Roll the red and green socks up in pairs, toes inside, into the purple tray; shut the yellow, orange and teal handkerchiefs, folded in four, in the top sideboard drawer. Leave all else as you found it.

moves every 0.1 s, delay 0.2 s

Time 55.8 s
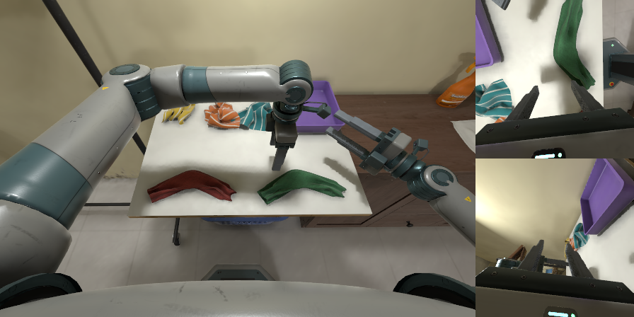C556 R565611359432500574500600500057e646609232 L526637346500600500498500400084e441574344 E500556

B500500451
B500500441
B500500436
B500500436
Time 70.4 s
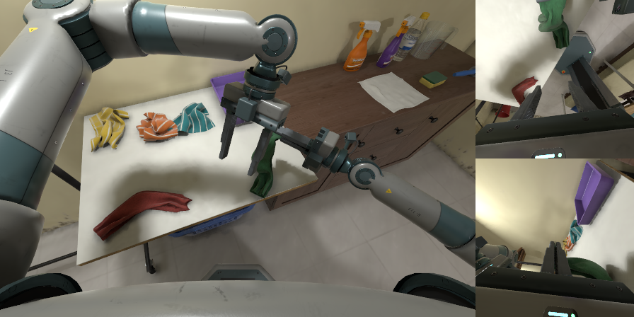C556 R520615356417499556498600499004e637618260 L496607320477591466582499442071e427544346 E500556

R497498499486499511500 L498491515507519491500e492477497
R497498499485498512500 L499491516507520490500
R497497499485498512500 L500491517506520490500
R497497500485498512500 L501491518506520490505
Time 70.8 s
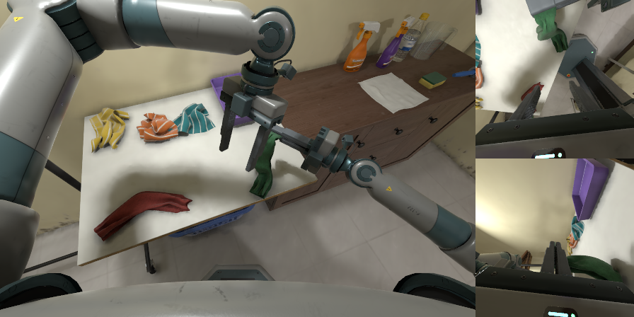C556 R520615356416498555487598484004e635620259 L496605325479595476569497427075e424538345 E500556

R498497499486499512500 L501492518506520491500
R498497499486499512500 L502492518507520491500
R498497499486499513500 L503493519507519490500
R498497500485498513500 L503494519507519490500
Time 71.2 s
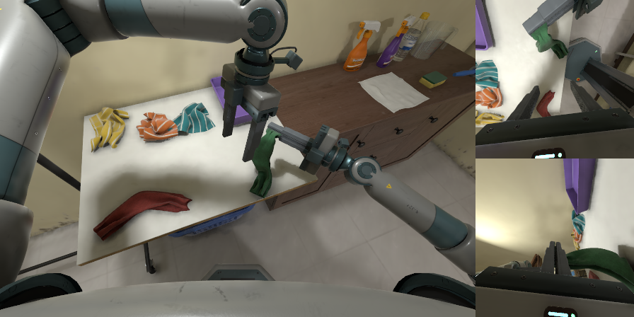C556 R519614356416495554474591467004e633623258 L497602331487598487548495413080e420537344 E500556

R497498500485498512500 L503494520506519491500
R497498500485498512500 L503495520506520492500
R498497500486499512500 L503495520504521494505
R498497500486499512500 L503495519502522497503
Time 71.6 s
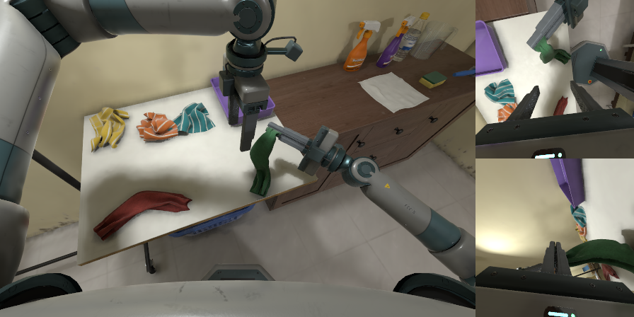C556 R519613357416492553462578451004e631625257 L498600338496600497526498403080e416538344 E500556

R498497500486499512500 L504496520501523499500
R498498500485498512500 L505496521500523499505
R498498500485498513500 L507496522500523499500
R498498500485498513500 L507496523500522500500
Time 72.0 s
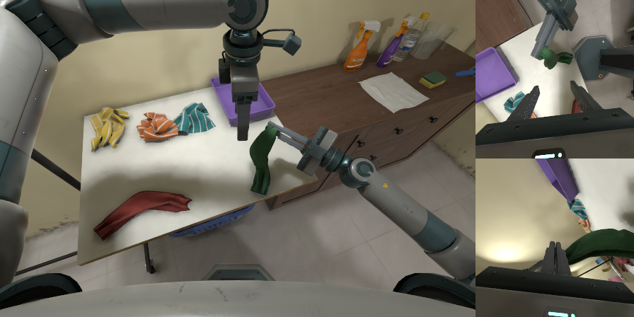C556 R518613357416489553452562438004e629627256 L500598346500600500499500400083e416539344 E500556

R498498500485499512500 L508496523501522500500e511498502
R498498500486499512500 L509497524501523500504
R498497499486498512500 L511497525501523500500
R498498500486498512500 L511498526501522500500
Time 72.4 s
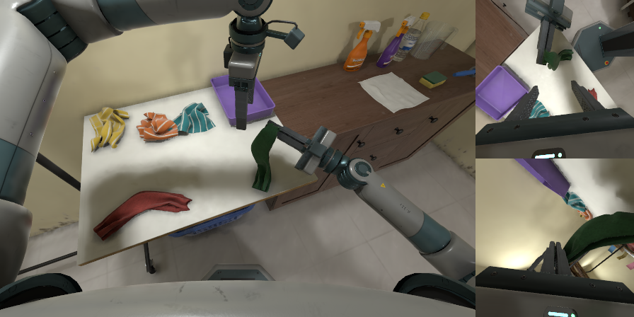C556 R518613357417486554445539426004e627629255 L503598355500600499468499405089e420540344 E500556

R498497500488499510500 L509498522501519500500
R498498500490499508500 L507498517501515499500
L503499509
L501499503
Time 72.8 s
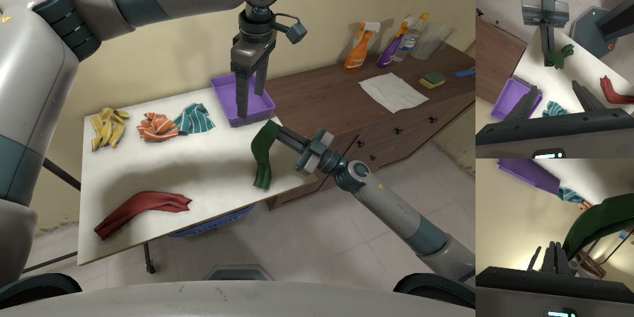C556 R517612358418483555443520421004e626630255 L507597364499600499447499415089e425540345 E500556

hold
hold
hold
hold
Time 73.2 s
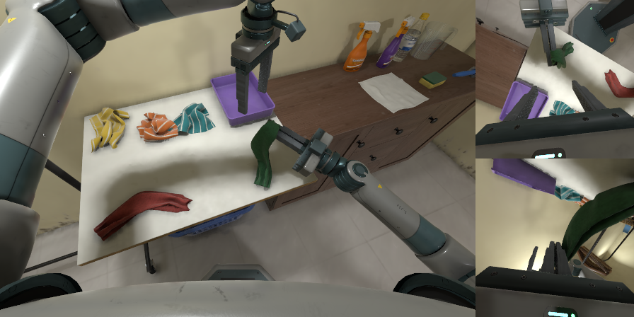C556 R517612358418483555443518420004e626630255 L507597365500600500444500417089e425540345 E500556

R500499499
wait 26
R499499499497499503500 L499498500
R499498499493499506500 L499497500
R499498499489498509500 L499496500
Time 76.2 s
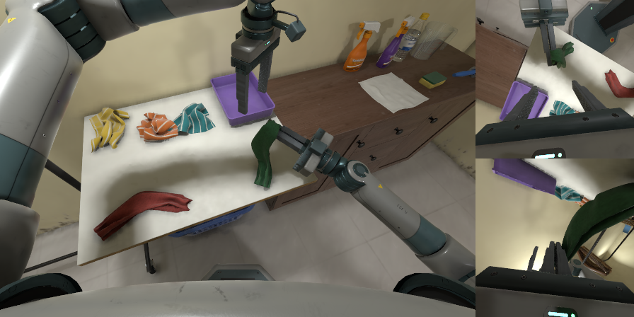C556 R518612358418483555443518420004e626630255 L507597365500600500444500417089e425540345 E500556

R499497499486497511500 L498496499
R499497499484496513500 L498496499
R499497499484496513500
R499497499484496513500 L498497499
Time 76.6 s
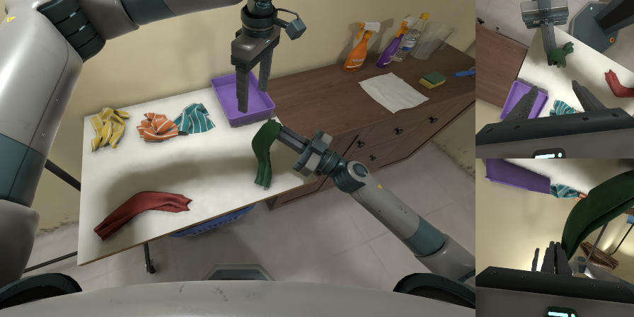C556 R518612358419481555444500417004e626630255 L507596365500600500444500417089e425540345 E500556

R499497499484496513500 L498497500
R499497499484496513500 L498496500500501500500
R499496499484496513500
R499496499483495513500 L499496499
